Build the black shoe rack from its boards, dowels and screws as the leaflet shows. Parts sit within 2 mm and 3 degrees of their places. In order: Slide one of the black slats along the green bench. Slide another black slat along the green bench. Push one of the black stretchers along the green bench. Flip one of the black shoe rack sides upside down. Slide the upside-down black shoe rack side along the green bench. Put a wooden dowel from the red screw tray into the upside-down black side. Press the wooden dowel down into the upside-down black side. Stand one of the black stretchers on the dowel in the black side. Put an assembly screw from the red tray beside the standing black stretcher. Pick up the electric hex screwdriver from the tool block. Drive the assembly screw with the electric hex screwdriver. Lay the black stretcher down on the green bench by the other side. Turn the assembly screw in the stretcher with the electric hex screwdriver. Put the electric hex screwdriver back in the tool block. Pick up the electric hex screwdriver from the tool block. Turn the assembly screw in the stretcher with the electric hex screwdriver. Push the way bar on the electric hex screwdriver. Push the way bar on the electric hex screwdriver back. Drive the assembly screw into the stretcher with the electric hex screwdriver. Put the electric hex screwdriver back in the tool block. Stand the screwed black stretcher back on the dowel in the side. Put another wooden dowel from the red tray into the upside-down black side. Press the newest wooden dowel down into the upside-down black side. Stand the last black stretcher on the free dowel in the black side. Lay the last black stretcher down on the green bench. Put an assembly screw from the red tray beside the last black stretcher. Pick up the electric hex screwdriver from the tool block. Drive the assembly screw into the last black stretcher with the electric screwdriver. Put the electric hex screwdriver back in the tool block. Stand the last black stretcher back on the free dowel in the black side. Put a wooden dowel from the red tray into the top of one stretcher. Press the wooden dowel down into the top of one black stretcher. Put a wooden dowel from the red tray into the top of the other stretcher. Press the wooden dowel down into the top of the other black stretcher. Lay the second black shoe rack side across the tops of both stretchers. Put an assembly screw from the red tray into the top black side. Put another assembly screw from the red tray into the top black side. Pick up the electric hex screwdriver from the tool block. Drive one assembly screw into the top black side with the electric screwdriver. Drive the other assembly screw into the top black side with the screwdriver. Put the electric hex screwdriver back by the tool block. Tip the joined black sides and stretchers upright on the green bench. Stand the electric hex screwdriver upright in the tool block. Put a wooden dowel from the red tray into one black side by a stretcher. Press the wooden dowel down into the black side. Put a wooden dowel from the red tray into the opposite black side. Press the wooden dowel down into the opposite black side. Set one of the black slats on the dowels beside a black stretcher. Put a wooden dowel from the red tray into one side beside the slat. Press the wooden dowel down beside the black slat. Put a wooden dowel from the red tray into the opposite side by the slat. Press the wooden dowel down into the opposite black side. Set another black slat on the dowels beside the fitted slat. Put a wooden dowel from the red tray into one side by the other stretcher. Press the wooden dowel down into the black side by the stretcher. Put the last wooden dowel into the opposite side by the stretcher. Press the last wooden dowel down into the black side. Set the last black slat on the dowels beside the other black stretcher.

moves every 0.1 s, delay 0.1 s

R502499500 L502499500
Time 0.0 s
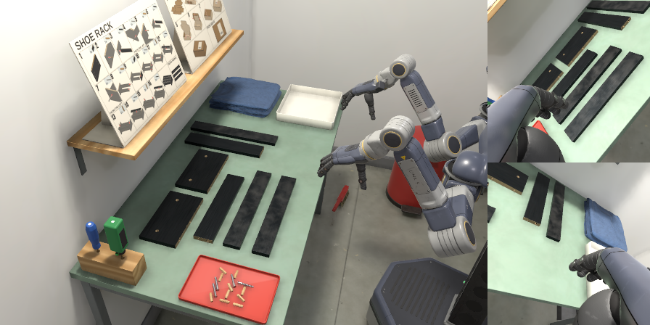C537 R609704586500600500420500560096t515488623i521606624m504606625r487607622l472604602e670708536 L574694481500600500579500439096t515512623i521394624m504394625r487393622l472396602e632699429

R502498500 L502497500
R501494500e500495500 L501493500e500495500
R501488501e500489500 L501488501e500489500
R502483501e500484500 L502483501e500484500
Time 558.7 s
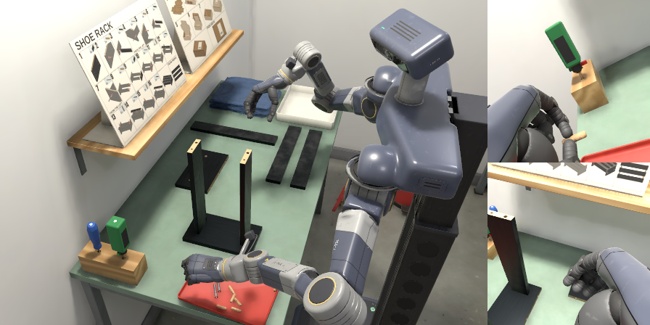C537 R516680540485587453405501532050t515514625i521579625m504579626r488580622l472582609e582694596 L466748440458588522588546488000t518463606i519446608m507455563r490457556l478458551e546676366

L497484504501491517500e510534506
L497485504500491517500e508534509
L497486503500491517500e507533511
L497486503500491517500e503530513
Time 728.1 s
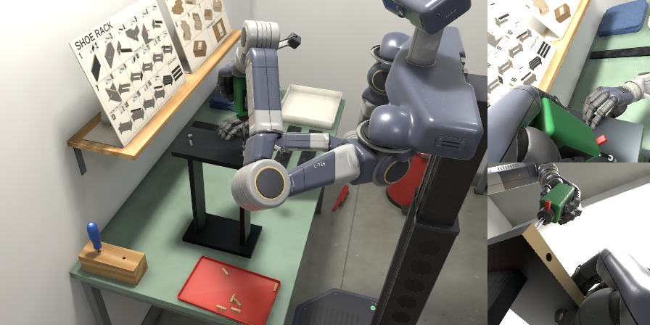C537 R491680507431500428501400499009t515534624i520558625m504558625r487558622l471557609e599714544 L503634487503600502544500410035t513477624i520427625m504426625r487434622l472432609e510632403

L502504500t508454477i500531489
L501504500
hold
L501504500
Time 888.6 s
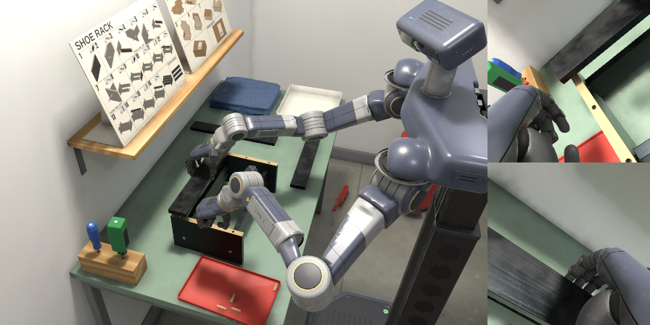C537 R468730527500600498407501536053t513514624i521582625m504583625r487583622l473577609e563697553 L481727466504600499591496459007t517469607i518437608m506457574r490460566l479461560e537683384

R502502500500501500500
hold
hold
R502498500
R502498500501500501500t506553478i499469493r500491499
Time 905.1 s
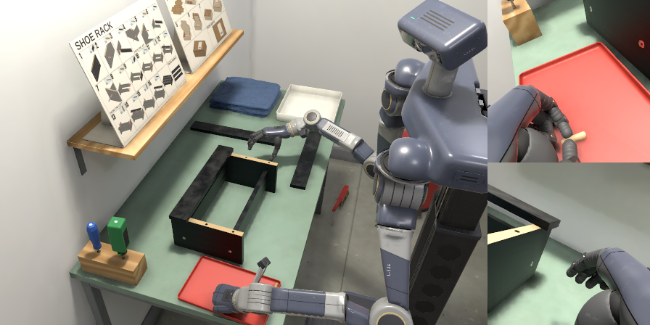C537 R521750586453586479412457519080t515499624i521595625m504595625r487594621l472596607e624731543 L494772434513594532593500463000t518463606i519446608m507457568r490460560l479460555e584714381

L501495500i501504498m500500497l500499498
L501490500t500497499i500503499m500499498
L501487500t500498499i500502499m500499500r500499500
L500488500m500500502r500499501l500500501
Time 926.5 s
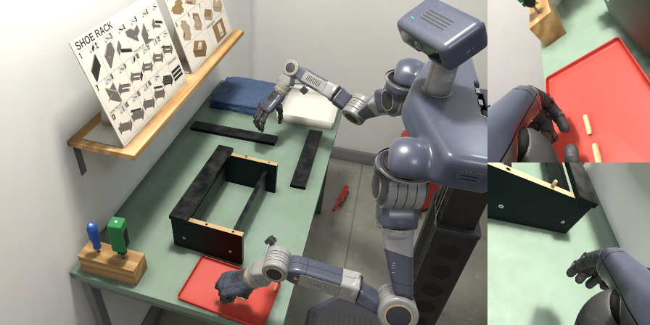C537 R532737616500600499418500442080t515499624i521595625m504595625r487594621l472596607e610703589 L495764433497600505598503482007t518468606i518437608m506456574r490460566l478461560e594724396

L504501499505483502500e499488481
L504501500505483503500e499492487
L504500501505483503500e498495492
L504500500505483502500e498497496
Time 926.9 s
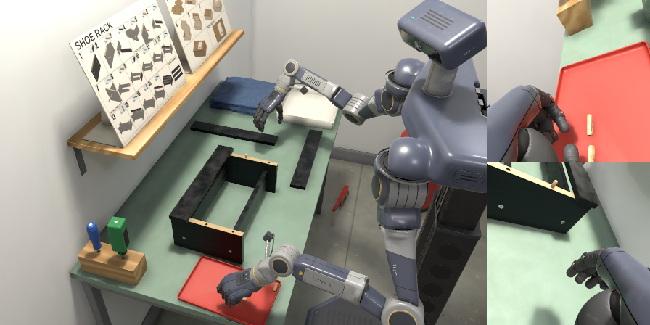C537 R532737615500600500418500442080t515499624i521595625m504595625r487594621l472596607e610703589 L496764433492599510599507508007t518468606i518437608m506456574r490460566l478461560e594719388

L505500500505483502500e498499499
L505501500505483502500e498501502
L504501500505483502500e498503504
L504500501505483502500e498504506
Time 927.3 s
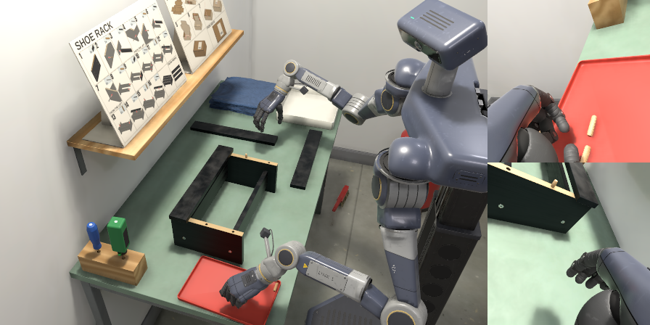C537 R532737616500600499418500442080t515499624i521595625m504595625r487594621l472596607e610703589 L498765433485598515594509534007t518468606i518437608m506456574r490460566l478461560e594719387

L505501501505483502500e498505507
L504501501505483502500e497505507
L504501500505484502500e495505507
L505501500505484502500e494505507
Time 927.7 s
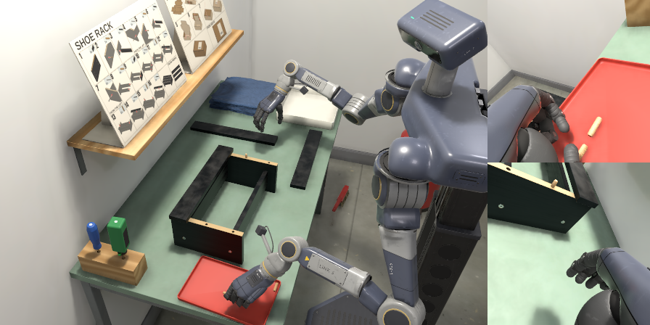C537 R532737616500600499418500442080t515499624i521595625m504595625r487594621l472596607e610703589 L499765434478596517581508558007t518468606i518437608m506456574r490460566l478461560e593720389

L505501500505483501500e493505507
L504500501505483501500e492504508
L504501501505483502500e493504509
L505501500504483502500e493505509
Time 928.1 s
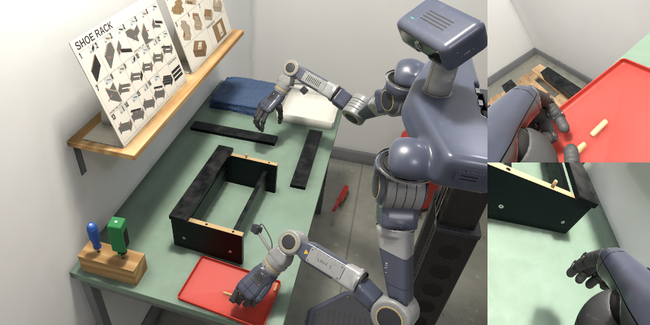C537 R532737616500600500418500442080t515499624i521595625m504595625r487594621l472596607e610703589 L500765434471594518564505577007t518468606i518437608m506456574r490460566l478461560e590722392

R501500499 L504501500504485502500e492505507
L503500501504488502500e492503506
L503500500503491501500e493502504
L502500499502494500500e494501502
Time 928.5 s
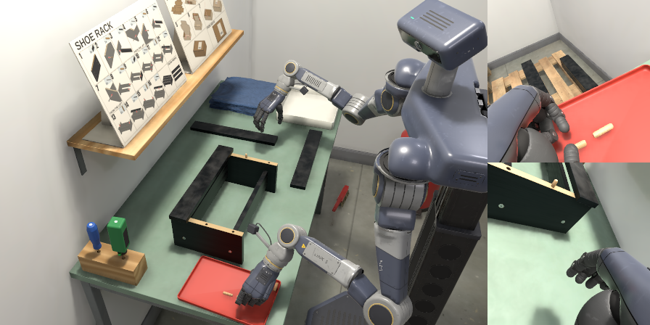C537 R532737616500600499418500442080t515499624i521595625m504595625r487594621l472596607e610703589 L501766435464592517545501589007t518468606i518437608m506456574r490460566l478461560e587724395

L502500499501497500500
L501500499
hold
hold
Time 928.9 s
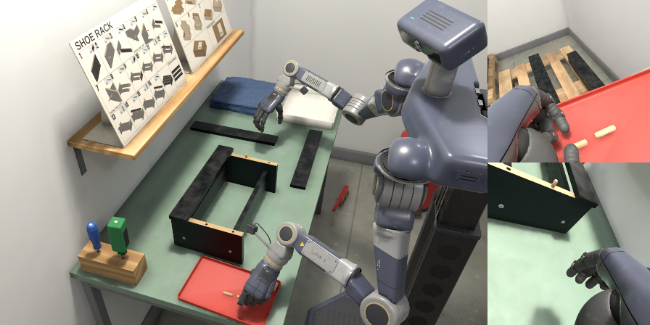C537 R532737616500600499418500442080t515499624i521595625m504595625r487594621l472596607e610703589 L502766435463591516539500592007t518468606i518437608m506456574r490460566l478461560e586724395

L501502500e497498498
L501506500e494497496
L501510499e493497495
L501512499e494497496
L501511500499500500500e496498499
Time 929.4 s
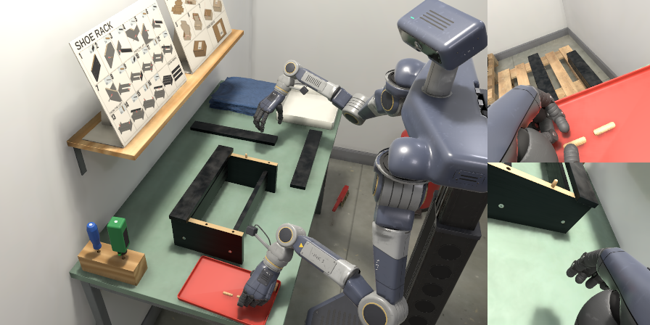C537 R532737616500600499418500442080t515499624i521595625m504595625r487594621l472596607e610703589 L502768435463591516539500592007t518468606i518437608m506456574r490460566l478461560e584723394

L501509499
L501506500
L501503499
hold
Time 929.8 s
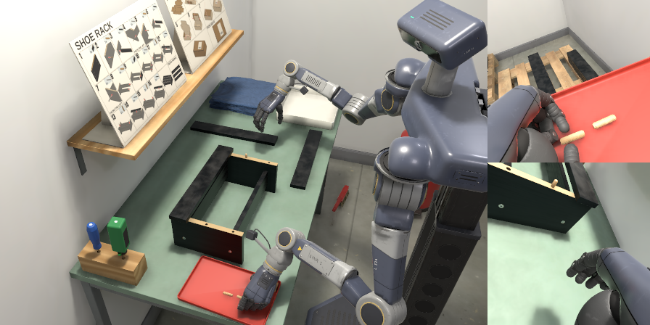C537 R532737616500600499418500442080t515499624i521595625m504595625r487594621l472596607e610703589 L502772435463591515539501592006t518468606i518437608m506456574r490460566l478461560e583722393

hold
hold
Lt499496501i500504501
hold
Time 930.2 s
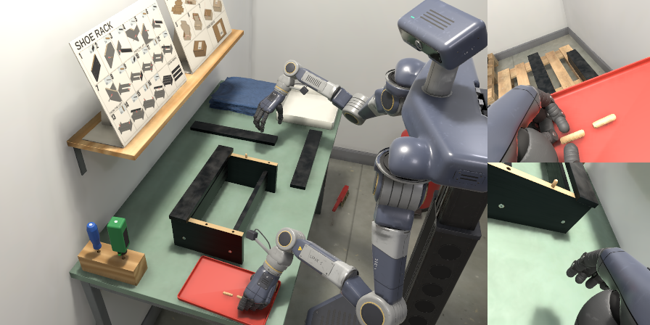C537 R532737616500600499418500442080t515499624i521595625m504595625r487594621l472596607e610703589 L502772435462591516539501592006t518468606i518438607m506456574r490460566l478461560e583722393

L500500499i501505500
Lt500498500i501505500
Li501505500
Lt500499500i500505500
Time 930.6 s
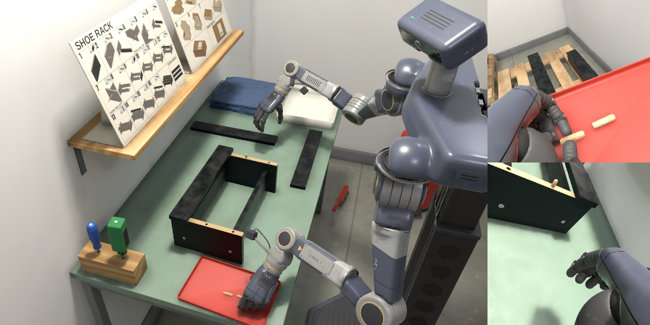C537 R532737616500600499418500442080t515499624i521595625m504595625r487594621l472596607e610703589 L502772435463591515539501592000t518464606i519443608m506456574r490460566l478461560e583722393

L501500499t500501500i499500500
Lt500500499i500502499l501500499
L501500499t500497498i501504498m500500497r500500497l501499498
Lt500496497i501505497l501500497
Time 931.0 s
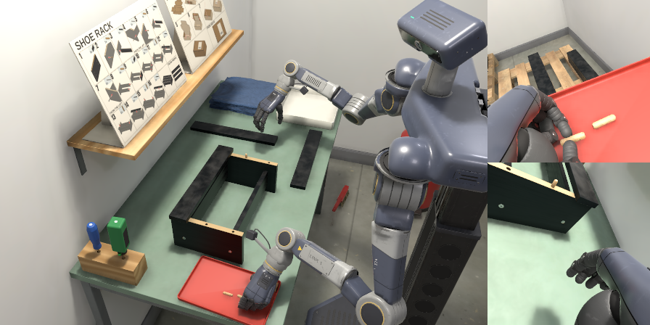C537 R532737616500600499418500442080t515499624i521595625m504595625r487594621l472596607e610703589 L502772435463591515539501592000t518464606i519445608m506456574r490460566l479461559e583722393

Lt501495498m500500497r500500497l501500497
Lt500496499i500503499m500500497r500500497l501500497
Lt500498500i500502500m500500497r500500497
Li500502499m500500497l500499498
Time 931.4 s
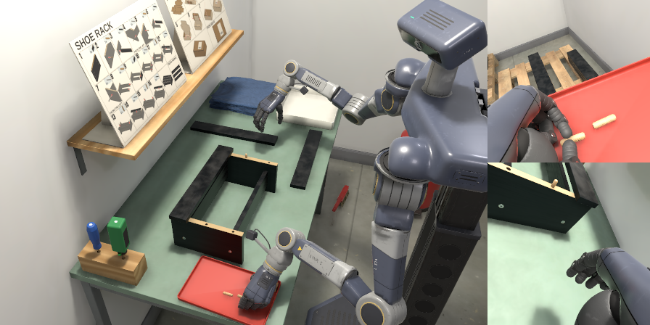C537 R532737616500600499418500442080t515499624i521595625m504595625r487594621l472596607e610703589 L502772435463591515539501592000t518464606i519446608m506456570r490460562l479461556e583722393

Lr500499498
hold
L501498499
L501494499
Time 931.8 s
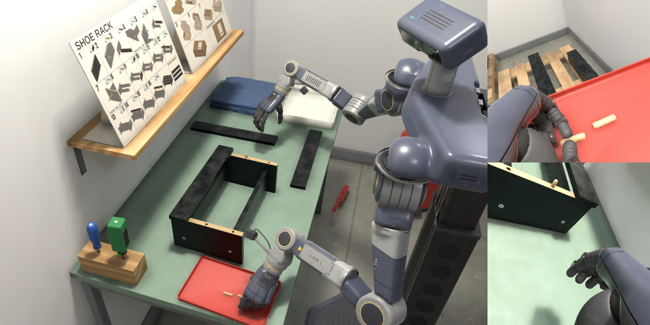C537 R532737616500600499418500442080t515499624i521595625m504595625r487594621l472596607e610703589 L502772435463591515539501592000t518464606i519446608m506456568r490459560l479460554e583722393

L501490499
L500488499
L500488500
L501490500
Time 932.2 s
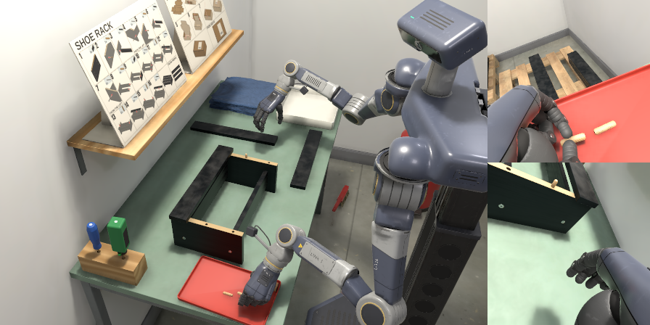C537 R532737616500600499418500442080t515499624i521595625m504595625r487594621l472596607e610703589 L502768435463591515539501592000t518464606i519446608m506456568r490459560l479460554e583722393

hold
hold
L501499499
L501492499
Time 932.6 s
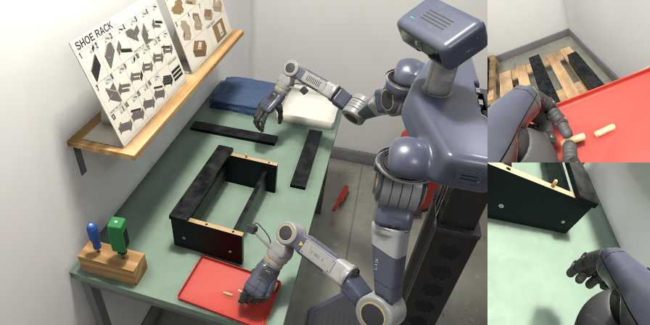C537 R532737616500600499418500442080t515499624i521595625m504595625r487594621l472596607e610703589 L502766435463591515539501592000t518464606i519446608m506456568r490459560l479460554e583722393

L500486499500501500500
L499485501499505500500
L498486503498509500500
L496487505497513499500
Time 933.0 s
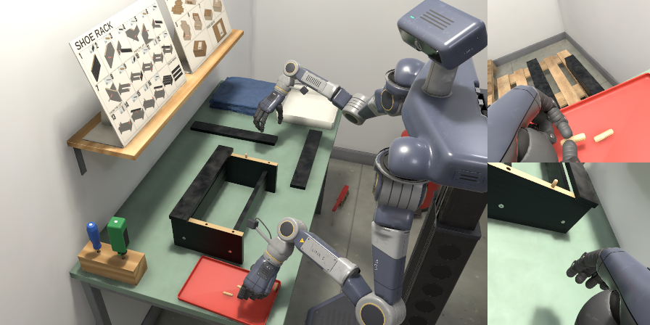C537 R532737616500600499418500442080t515499624i521595625m504595625r487594621l472596607e610703589 L501761436464592516544502590000t518464606i519446608m506456568r490459560l479460554e582722392

L495488506496516499500
L495488506496517499500
L495487506496518499500
L495487506495518499500
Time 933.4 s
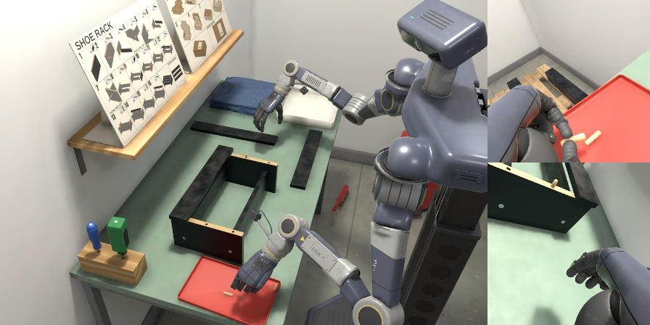C537 R532737616500600499418500442080t515499624i521595625m504595625r487594621l472596607e610703589 L499755438470593519564506577000t518464606i519446608m506456568r490459560l479460554e579718387

L495487507495518499500
L495487507496519499500e486483485
L495487507496519499500e486481484
L495487507496518499500e486481486
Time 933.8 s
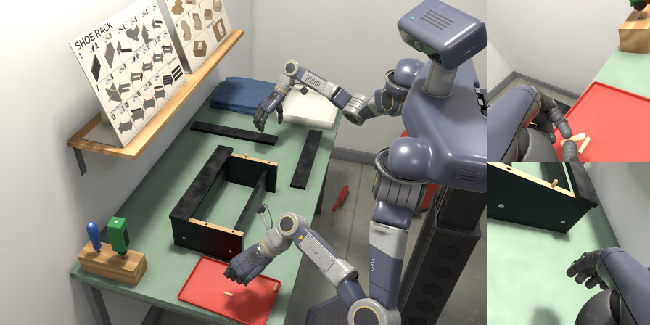C537 R532737616500600499418500442080t515499624i521595625m504595625r487594621l472596607e610703589 L497750442477595519583509555000t518464606i519446608m506456568r490459560l479460554e574711380

L495487507496518499500
L495488507495519499500
L495487507495518499500
L495487507496518499500
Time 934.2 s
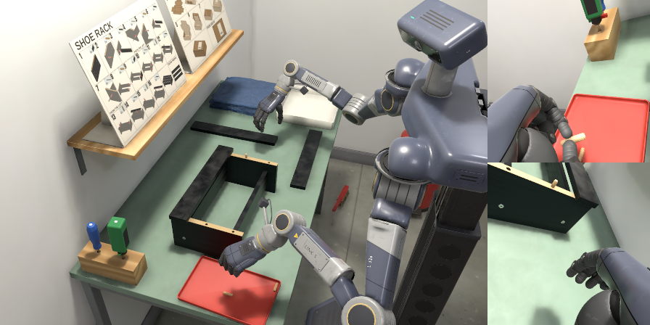C537 R532737616500600500418500442080t515499624i521595625m504595625r487594621l472596607e610703589 L495745445484597517595511529000t518464606i519446608m506456568r490459560l479460554e568703375

L495487507496519499500
L495487507496519499500e483472491
L495487507496518499500e482470492
L495487507496518499500
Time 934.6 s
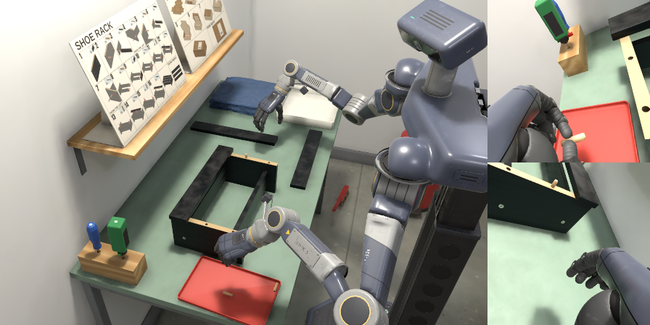C537 R532737615500600500418500442080t515499624i521595625m504595625r487594621l472596607e610703589 L492739448490598514600510500000t518464606i519446608m506456568r490459560l479460554e561692370

L495487508495518499500
L495487508495518499500
L495487507496518499500
L495487507496518499500
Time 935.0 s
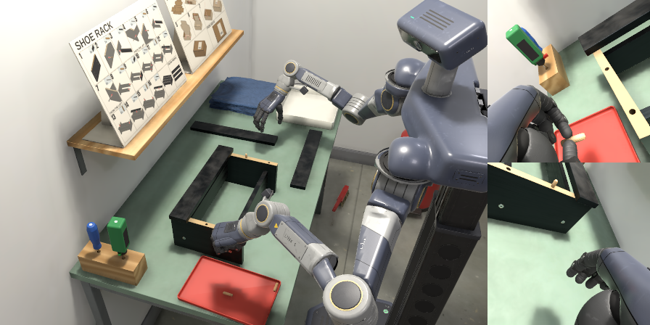C537 R532737616500600500418500442080t515499624i521595625m504595625r487594621l472596607e610703589 L490734452495600509596507472000t518464606i519446608m506456568r490459560l479460554e553679369

L495487508495518499500
L495487509494518500500e482468506
L495489510493517501500
L494493512490512504500
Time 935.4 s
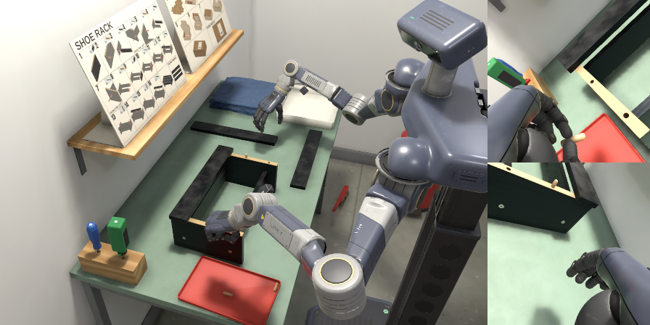C537 R532737615500600500418500442080t515499624i521595625m504595625r487594621l472596607e610703589 L487728455497600501584503447000t518464606i519446608m506456568r490459560l479460554e546666370

L494497514487508508500
L494501514486504510500
L495503514485501512500
L495503514485500513500e474500530
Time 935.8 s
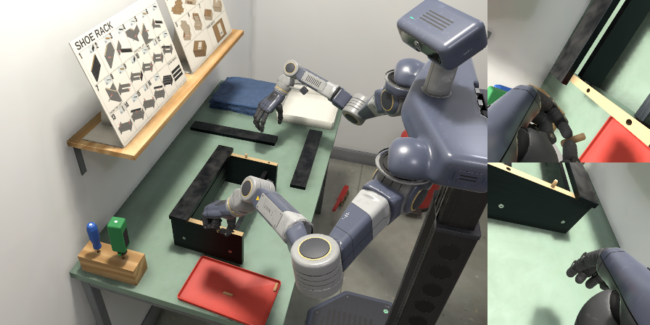C537 R532737616500600500418500442080t515499624i521595625m504595625r487594621l472596607e610703589 L484728461485597482578500438000t518464606i519446608m506456568r490459560l479460554e536661378

L494503514486501512500t500497498r500500501e475499534
L494503514485501512500i500502499e476499536
L495504514485500513500
L494504514486500513500
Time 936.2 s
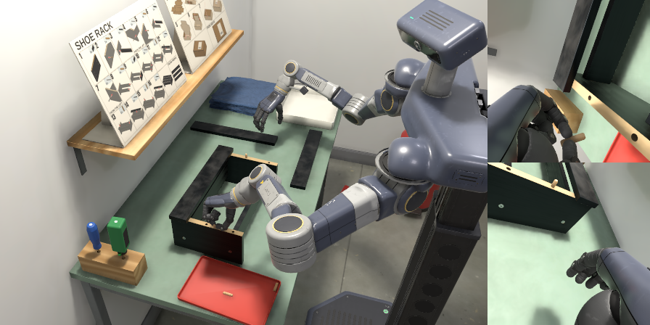C537 R532737616500600500418500442080t515499624i521595625m504595625r487594621l472596607e610703589 L480729467467586461577501437000t518464606i519446608m506456568r490459560l479460554e526660392

L494504513486501512500t500498499
L494504513485501512500
L494505513485501512500
L494505512486501512500e491504542
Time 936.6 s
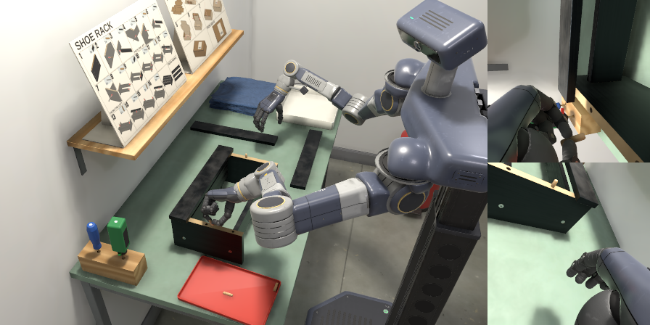C537 R532737616500600500418500442080t515499624i521595625m504595625r487594621l472596607e610703589 L476730472452568444577501436000t518464606i519446608m506456568r490459560l479460554e518663409

L495504511487500511500e494504539
L496503510489500510500
L497503507490501508500
L497502504493501506500
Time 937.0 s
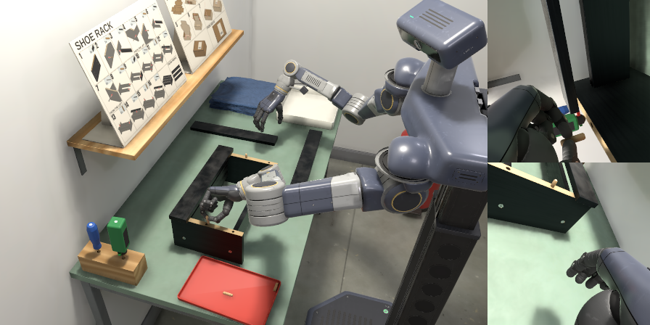C537 R532737616500600499418500442080t515499624i521595625m504595625r487594621l472596607e610703589 L474731477443548434576501435000t518464606i519446608m506456568r490459560l479460554e516665425

L498501503495500504500
hold
hold
hold
